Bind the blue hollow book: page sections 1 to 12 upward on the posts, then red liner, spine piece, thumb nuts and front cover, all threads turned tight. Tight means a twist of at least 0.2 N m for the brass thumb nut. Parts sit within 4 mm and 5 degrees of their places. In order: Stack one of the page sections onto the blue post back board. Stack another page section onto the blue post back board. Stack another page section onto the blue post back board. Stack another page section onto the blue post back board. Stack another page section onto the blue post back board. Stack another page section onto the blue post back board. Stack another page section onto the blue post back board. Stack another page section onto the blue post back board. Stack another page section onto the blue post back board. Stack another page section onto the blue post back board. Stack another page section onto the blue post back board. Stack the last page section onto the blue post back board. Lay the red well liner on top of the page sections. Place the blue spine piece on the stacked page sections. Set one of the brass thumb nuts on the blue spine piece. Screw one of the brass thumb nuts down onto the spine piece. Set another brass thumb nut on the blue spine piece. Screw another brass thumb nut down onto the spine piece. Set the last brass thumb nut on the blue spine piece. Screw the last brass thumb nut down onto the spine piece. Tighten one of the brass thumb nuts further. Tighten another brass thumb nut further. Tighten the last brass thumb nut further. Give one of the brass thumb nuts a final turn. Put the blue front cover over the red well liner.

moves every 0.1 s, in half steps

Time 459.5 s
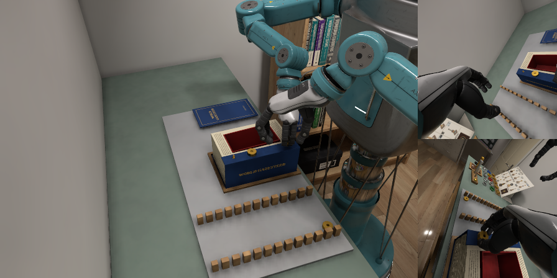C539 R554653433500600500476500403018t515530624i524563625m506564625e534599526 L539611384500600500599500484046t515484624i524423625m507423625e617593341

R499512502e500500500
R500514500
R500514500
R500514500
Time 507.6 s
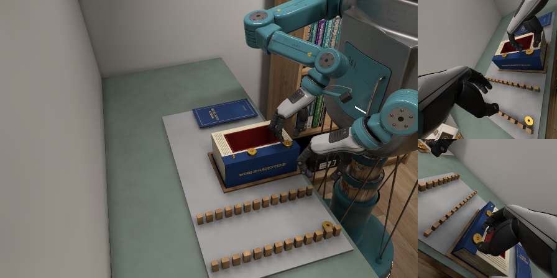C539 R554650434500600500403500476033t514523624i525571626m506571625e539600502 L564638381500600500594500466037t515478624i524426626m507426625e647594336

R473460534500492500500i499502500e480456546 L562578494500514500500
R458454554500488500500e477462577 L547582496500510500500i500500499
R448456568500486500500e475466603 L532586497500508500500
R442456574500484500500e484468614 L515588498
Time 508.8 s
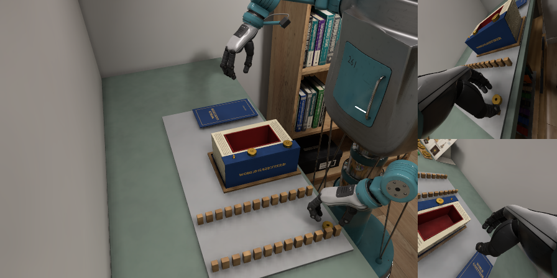C539 R520621479500600499416500445035t515522624i524572626m506572625e543584564 L573677381500600500591500459040t516481624i524426625m507425625e653599337

R442456574502484501500
R444456573500484500500
R448460568500484500500
R460470550502488501500 Lt499500500
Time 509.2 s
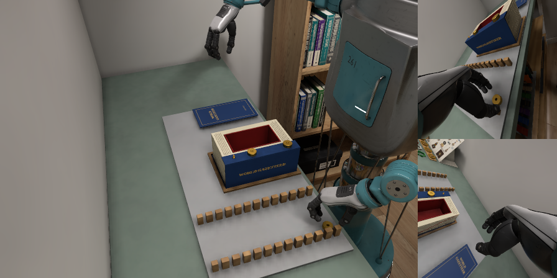C539 R509612494500600499423500436035t515522624i524572626m506572625e551582576 L573676381500600500591500459040t516481624i524426625m507425625e653599337

R474482530502494501500
R489492515500498500500 Lt498500500
hold
R500500500
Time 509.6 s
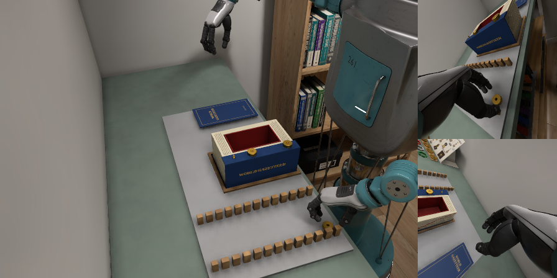C539 R507610497500600499424500435035t515522624i524572626m506572625e553582578 L573676380500600500591500459041t515481624i524426625m507425625e653599337

Lt498499500
hold
hold
Lt499498500
R500502500
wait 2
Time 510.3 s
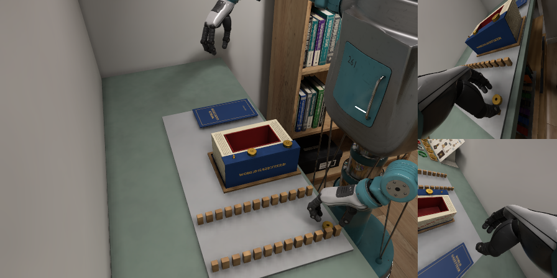C539 R507611497500600500424500435035t515522624i524572626m506572625e553582577 L573676380500600500591500459041t515481624i524426625m507425625e653599337

hold
L498510501
L498520501
L498524501t499498500
L498524501
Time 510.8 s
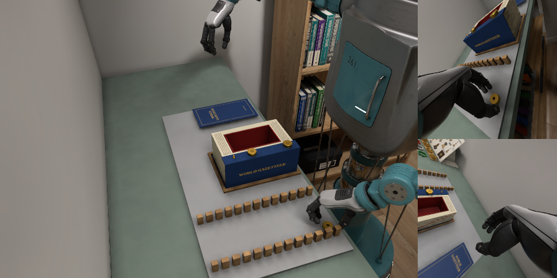C539 R507611497500600500424500435035t515522624i524572626m506572625e553582577 L573680381500600500591500459041t515482625i524426625m507425625e652601338

L498520499t499497500
L498514499500500500500
hold
hold
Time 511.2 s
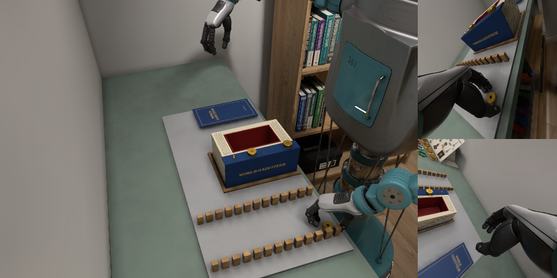C539 R507611497500600500424500435035t515522624i524572626m506572625e553582577 L573683381500600500591500459041t515482625i524426625m507425625e651603338

L500502500
Lt499498499i500504500m500505500
Li500510500m500511500
L498502499t500499499i500511500m500512500
Li500511500m500512500
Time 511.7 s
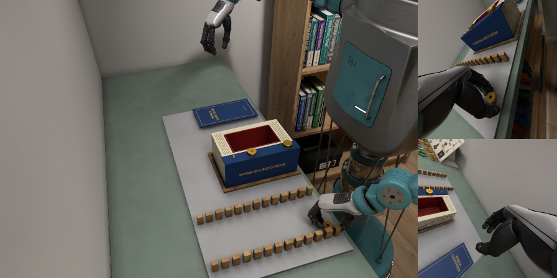C539 R507611497500600500424500435035t515522624i524572626m506572625e553582577 L573683381500600500591500459032t515482624i524435625m507436625e651603338

Lt500497500i500498500m500498500
Lt500492500i500497500m499498499
Lt500488498i499498499m499499498
hold
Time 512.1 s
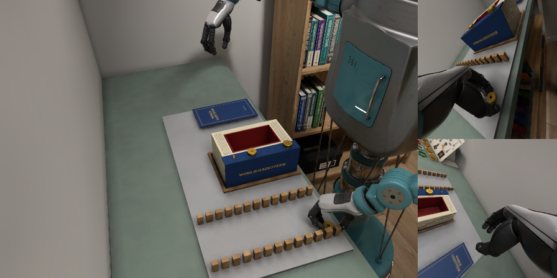C539 R507611497500600500424500435035t515522624i524572626m506572625e553582577 L573683381500600500591500459030t516480624i524434625m506435624e651603338

Lt500488498i499504499m500504499
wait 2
Lt498494499i500502500m500503500
hold
Li500503500m500504499
Lt498493499m500504499
Li500503500
Lt498492498i500503499m500504499
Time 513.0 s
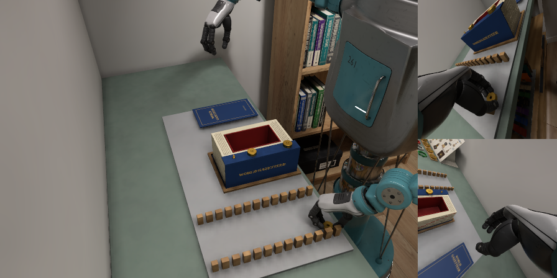C539 R507611497500600500424500435035t515522624i524572626m506572625e553582577 L573683381500600500591500459019t518472624i523438625m506438625e651603338

Lm500505499
hold
hold
L500498500
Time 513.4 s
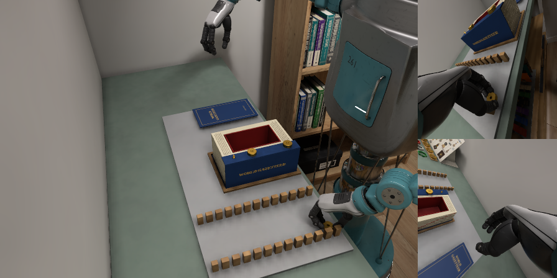C539 R507611497500600500424500435035t515522624i524572626m506572625e553582577 L573683381500600500591500459018t518472623i524438625m506439625e651603338

L500494500
L498480499
L498462499
L500442500
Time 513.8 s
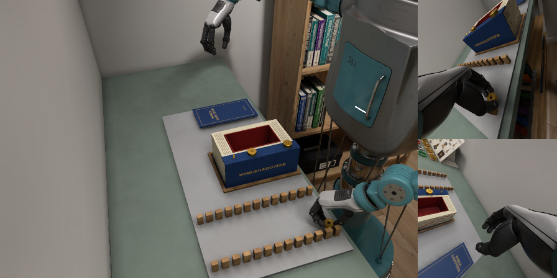C539 R507611497500600500424500435035t515522624i524572626m506572625e553582577 L573680381500600500591500460018t518472623i524438625m506439625e652601338

L501422498
L500408500t500495499i500502500m500504498
L499406502
L496408505t501494499m500505498
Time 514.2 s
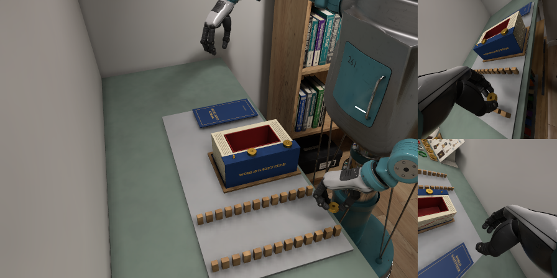C539 R507611497500600500424500435035t515522624i524572626m506572625e553582577 L573660381500600500591500459019t517472624i524438625m507438625e656592337

L489414509501498498500t500492499
L473432519501492498500t500491498i499503499m499506497
L452462533502488501500t500493499m499505498
L434484545500484500500t500495499i499502500e411554498
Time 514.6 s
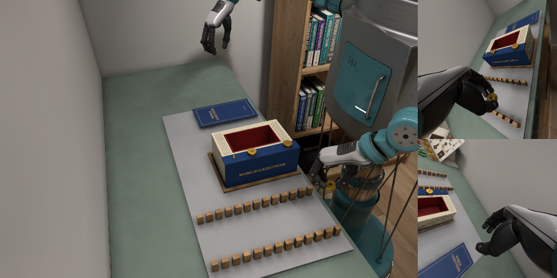C539 R507611497500600500424500435035t515522624i524572626m506572625e553582577 L568646385500600500593500464018t517472624i523439625m506439625e651594337

Re500496500 L421496553500480500500m500504499
L415498558500478500500t501494499
L415500560500478500500t501492498i500502499m500505498
L414500562499478502500i500503499
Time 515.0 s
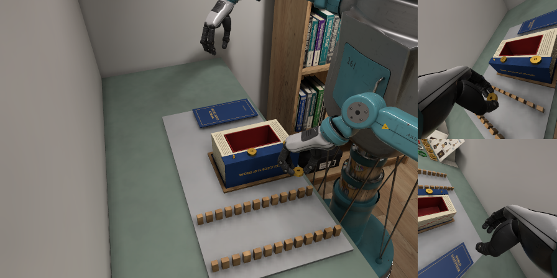C539 R507611497500600500424500435035t515522624i524572626m506572625e553582577 L553646395501600500597499477019t518472624i523439625m506439625e626607340

L414500562499478502500t500491498
L415500560499478502500t500490498i500505499m500507498
L415500560499478502500
L417502558500480500500e409508571
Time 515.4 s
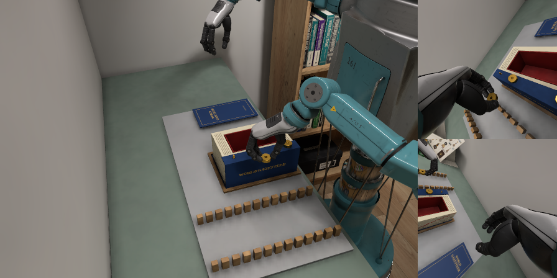C539 R507611497500600500424500435035t515522624i524572626m506572625e553582577 L532646410500600500600500495018t518472624i524439625m506439625e603613353

L417502558500480500500e417500573
L428506551499482502500
L443518541499484502500
L461526526499490502500
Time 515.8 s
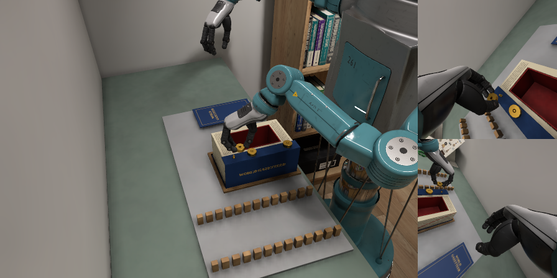C539 R507611497500600500424500435035t515522624i524572626m506572625e553581578 L517647421501600500600499509018t518472624i524440625m507440625e588614368

L482536511
L495534503t500491497i499503499
L498522499t500492498i499502499m500505497
L500510500
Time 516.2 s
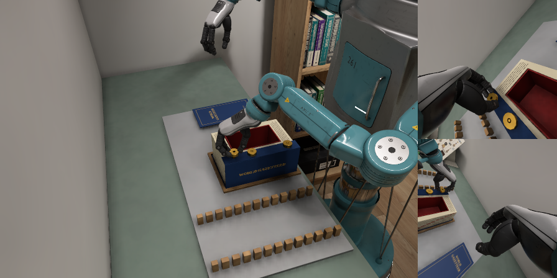C539 R507611497500600500424500435035t515522624i524572626m506572625e553581578 L514653422500600500599500510018t518472624i524439625m507440625e587617371

hold
Lm499505498
hold
hold
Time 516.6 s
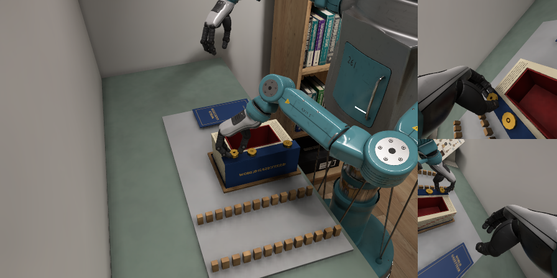C539 R507611497500600500424500435035t515522624i524572626m506572625e553581578 L514654422500600500599500510018t518472624i524439625m506439625e587617370

hold
hold
L499500498
hold
L497500497
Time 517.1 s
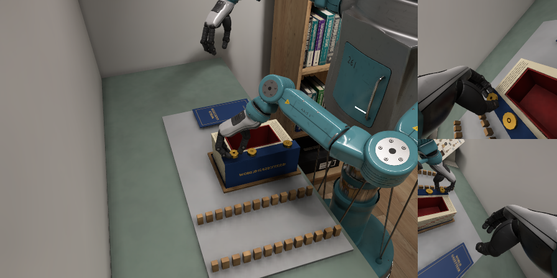C539 R507611497500600500424500435035t515522624i524572626m506572625e553581578 L514654422500600500600500510018t518472624i524439625m506439625e587617370

L498504499
L500508500
L500512500
L500514500t500491498
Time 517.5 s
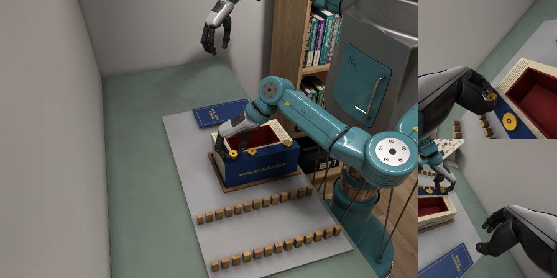C539 R507611497500600500424500435035t515522624i524572626m506572625e553581578 L514655422500600500599500510018t518472624i523439625m506439625e588617370

L502512501t500490498m500506498
L500508500i499503499
hold
Lt499491498
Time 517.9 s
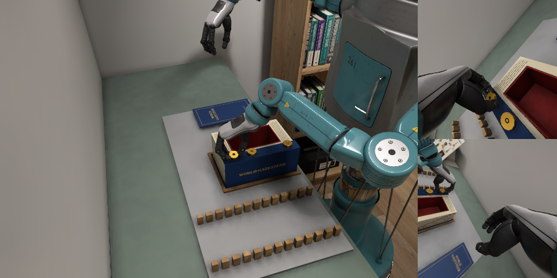C539 R507611497500600500424500435035t515522624i524572626m506572625e553581578 L514656422500600500600500510017t519472624i523440625m506440625e588618371

Lt498489497
hold
Lt498490497
hold
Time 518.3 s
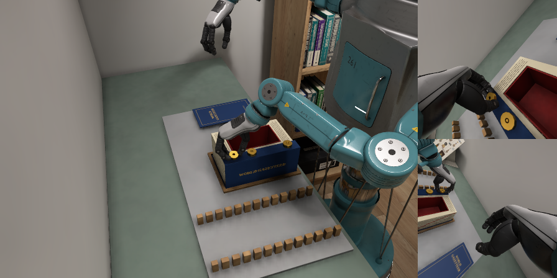C539 R507611497500600500424500435035t515522624i524572626m506572625e553581578 L514656422500600500600500510017t519472624i523440625m506440625e588618371

hold
L502502501t499484495i500505498m500509496
L502502501500506500500t499479493i499507498m500511495
L502502501500528500500t499482495i499506499m500510496
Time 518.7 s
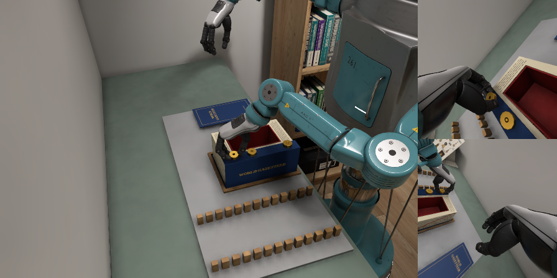C539 R507611497500600500424500435035t515522624i524572626m506572625e553581578 L514656422500600500600500506016t519471624i523440625m507440625e588618370

L502500501500550500500t498486496i499504499m499508496
L500500500500568500500t498485496i499505499
L500498500500578500500t498483495i499507498m499510496
L501498498502580501500t498481494i499508498m500511496
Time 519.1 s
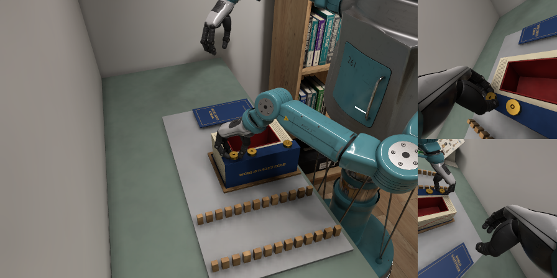C539 R507611497500600500424500435035t515522624i524572626m506572625e553581578 L514656422500600499590500457016t519471624i523439625m506440625e591616365

L501498498502580501500t498480493i499508497m500511495
L499498498500578500500
L499498498500578500500
L499498498501580498500
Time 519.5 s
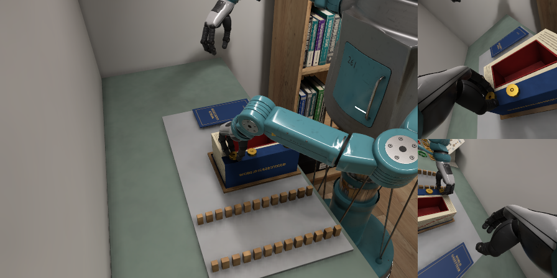C539 R507611497500600500424500435035t515522624i524572626m506572625e553581578 L515657422500600500552500415016t519470624i523439625m506440625e588613366

L498498499501582498500
L498498499500582500500
L498498499500580500500t496481494i499509497
L498498499500572500500
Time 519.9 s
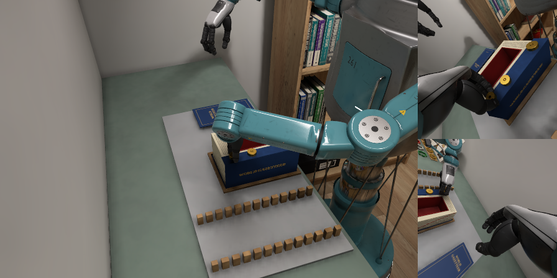C539 R507611497500600500424500435035t515522624i524572626m506572625e553581578 L515657422500600500497500400016t520470624i524439625m506440625e579610378

L498498499500558500500
L498498499500534500500
hold
hold
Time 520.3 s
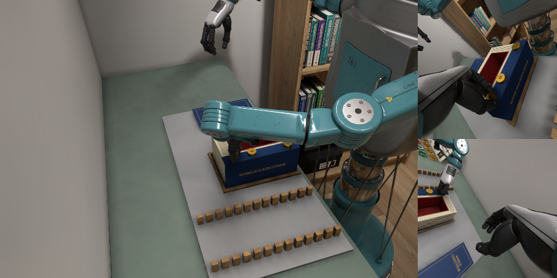C539 R507611497500600500424500435035t515522624i524572626m506572625e553581578 L515657422500600500476500403016t519470624i524439625m506440625e574606388

hold
L498496499t498490497i499504499m500506498
L498496499500496500500t501500500i500501500m500501500
L498496499500482500500t500501500i500499500m500499500
L498496499498464499500t500501500i500499500m500499500e525510451
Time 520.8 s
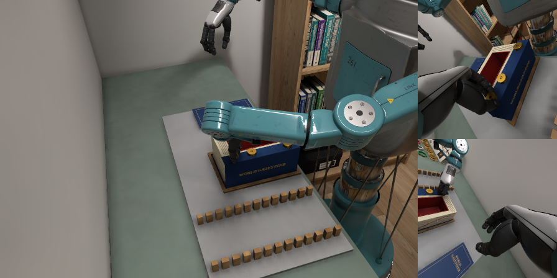C539 R507611497500600500424500435035t515522624i524572626m506572625e553581578 L514656422500600500482500402019t520472624i524438626m507438625e575607386

L498498499498442499500t499502500i500498500m500498500
L500500500500424500500i500498499m500498499
L501500498502416501500t498508500i500491499m500491499
L500498500502414501500t497506500i499490499m500492500
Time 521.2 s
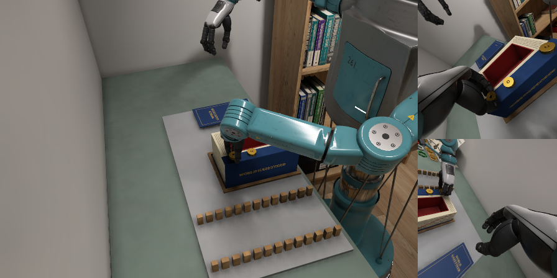C539 R507611497500600500424500435035t515522624i524572626m506572625e553581578 L514656422500600499531499405026t519475624i524434625m507434625e584611371

L501500502502416501500t497504500i499492500
L501500502500418500500t497500500i500498501
L502500501500418500500
L500500500502416501500i500502500
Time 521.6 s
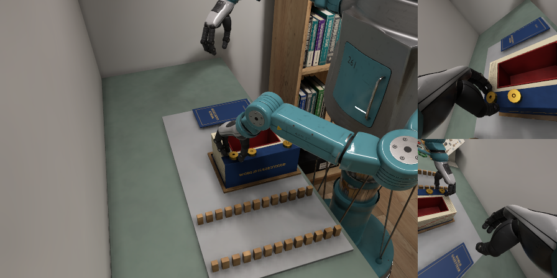C539 R507611497500600500424500435035t515522624i524572626m506572625e553581578 L514656422501600499580499440036t516478624i524427626m507428625e590612364

L499500502502414501500
L499500502500410500500
L499500502500404500500
L500500500500398500500e467514555
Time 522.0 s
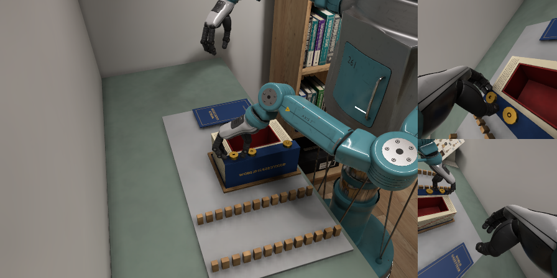C539 R507611497500600500424500435035t515522624i524572626m506572625e553581578 L514656422501600501600499502035t515478624i524428625m507428625e588616368

L500500500498394499500
L500500500498398499500
L499500502498418499500
L500500500498442499500t500497500i500502500m500503500
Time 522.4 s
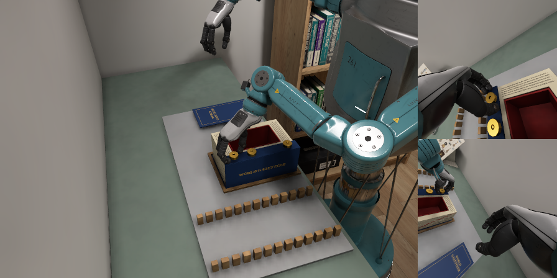C539 R507611497500600500424500435035t515522624i524572626m506572625e553581578 L514656422500600501579500561035t515478624i524428625m507428625e581619383

L501500498498468499500t500492500i500508500m500508500
L502500501498488499500t500488500i500511500m500512500
Lt500492500m500508500
L500500500500502500500t500496499i500500499m500501499
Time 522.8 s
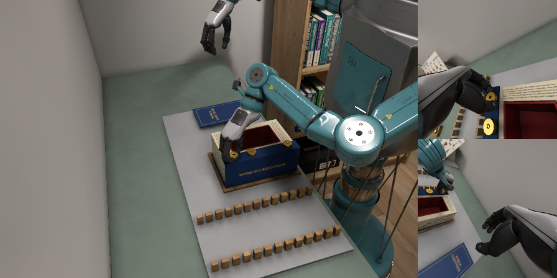C539 R507611497500600500424500435035t515522624i524572626m506572625e553581578 L514656422499600500565500576019t515471625i524437626m507436626e579619387

L500502500501504498500t501488496i499501499m499504497
L500502500501508498500t501483494i499504498m499507496
L498500499500526500500t501488496i499504499m500506497
L499500498499548502500t501486496i499506498m500509497e516492453
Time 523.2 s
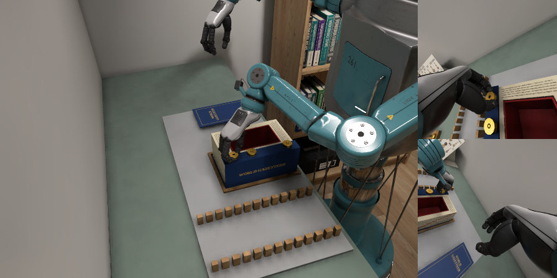C539 R507611497500600500424500435035t515522624i524572626m506572625e553581578 L514656423500600500572500570017t516469624i523437625m506436625e580619385

L499500498500572500500t501484495i499507498
L499500498500590500500t500482494m500510497
L499500498500598500500t499480493i499507498
L499500498502600501500e534478435
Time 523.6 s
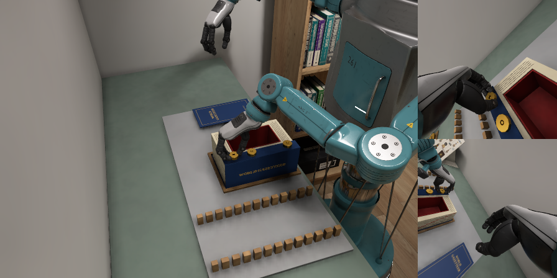C539 R507611497500600500424500435035t515522624i524572626m506572625e553581578 L515656422500600499599500517017t517469624i523438624m507437625e587617371

L499500498502596501500m499509496
L499500498502590501500
L498500499502584501500
L496498499502580501500
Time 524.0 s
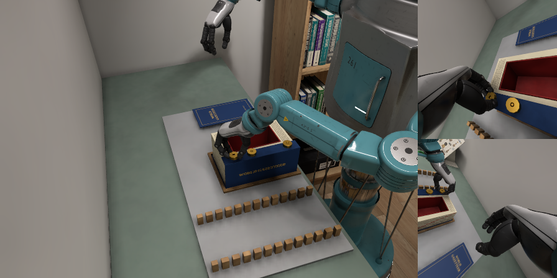C539 R507611497500600500424500435035t515522624i524572626m506572625e553581578 L515656422501600500588499453016t517469624i523438624m506437625e590612364

L496498499502578501500
L496498499502578501500
L496498499500580500500t498481493
L496498499500582500500
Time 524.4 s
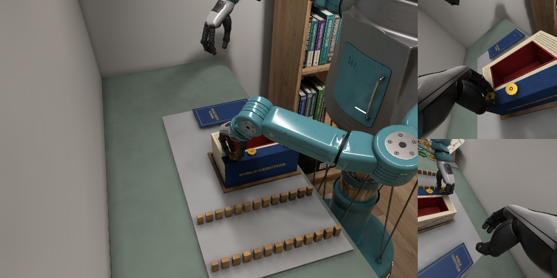C539 R507611497500600500424500435035t515522624i524572626m506572625e553581578 L515656422501600499548499413016t517469624i523438624m506437625e587611367

L496498501502582501500
L496498501502580501500
L496498501501572502500t497481493
L498498501499560502500
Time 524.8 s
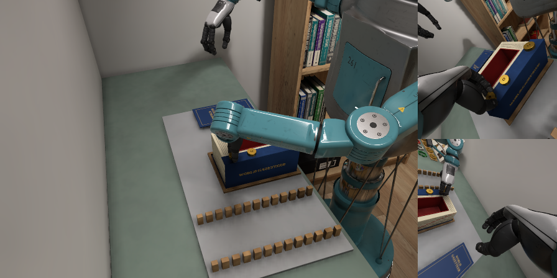C539 R507611497500600500424500435035t515522624i524572626m506572625e553581578 L515656422500600500494500400016t517469624i523438625m506437625e577608381

L497498503500536500500
Lt496482494
hold
hold
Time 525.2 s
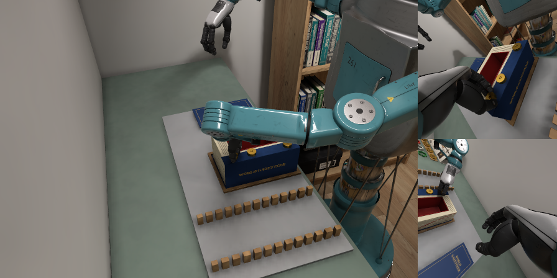C539 R507611497500600500424500435035t515522624i524572626m506572625e553581578 L515656422501600500478500402016t517469624i523438625m506437625e574605387

Lt497486496i500505499m500507498
L497498503499496502500t499495499i500502500m500503499
L498498501499480502500t501500500i500499500m500499500
L498500501500462500500t500501500i499498500m500499500
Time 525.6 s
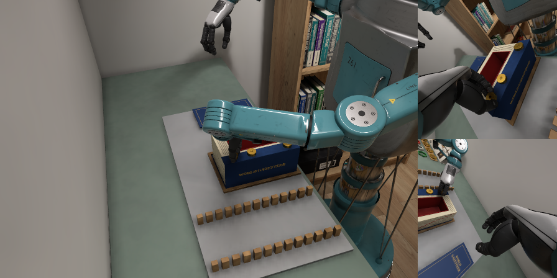C539 R507611497500600500424500435035t515522624i524572626m506572625e553581578 L515656422500600499484499401019t517470624i524438625m506436625e575606384

L498500501500442500500t500501500i499498500m500498500e538516436
L498500499502426501500t500502500i500498500m500498500
L502500501502418501500t500505500i500494500m500494500
L502502501502416501500t499507500i500493500m500494500
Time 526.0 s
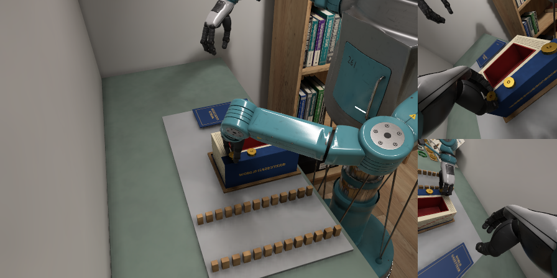C539 R507611497500600500424500435035t515522624i524572626m506572625e553581578 L514656422500600499534499406025t517473624i523434625m506433625e584610370

L500500500502416501500t499505500i500495500
L500500500502418501500
L502500501500420500500
L502500501500420500500t499500500
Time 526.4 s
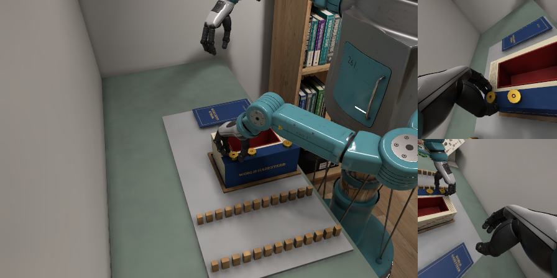C539 R507611497500600500424500435035t515522624i524572626m506572625e553581578 L514656422500600499581499441035t516478624i523429625m506428625e590611363

L499500502502414501500
L498500501502410501500
L498500499500404500500e473514540
L498498499498398499500
